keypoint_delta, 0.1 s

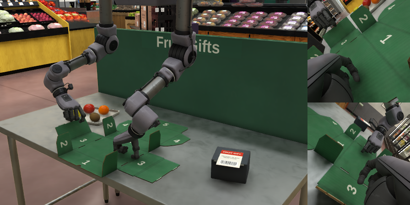R -361 555 1435, 8 99 -7, 74 -10 -66, 27, tips 16 17 108, 23 74 110, 5 43 74, -11 40 66, -27 37 60. L -116 622 1229, -3 100 2, 79 4 -61, 25, tips 16 -19 108, 23 -74 109, 5 -44 74, -11 -40 66, -27 -37 60. Base. Camera 1423, -1 31 95, 100 2 0

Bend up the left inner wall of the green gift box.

R488510510515498488489501511t500507500i500500500m500499500r500500500l500500500 L502504500501500499494499505t499501502i500500500m500500499r500500500l500500499 B500500500
